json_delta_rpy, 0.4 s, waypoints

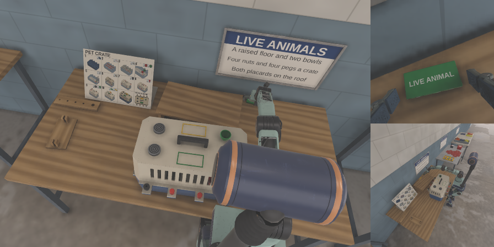R 865 -44 25, 54 -7 -84, -14 -99 0, 120. Base. Camera -233 281 1192, 58 6 -81, 17 -98 5

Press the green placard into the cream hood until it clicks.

{"arm": {"position": {"x": 0.7, "y": 0.6, "z": 0.2}, "grip": 0.64}, "base": {"forward": -0.1, "left": 0.1, "turn_left": 0.0}}
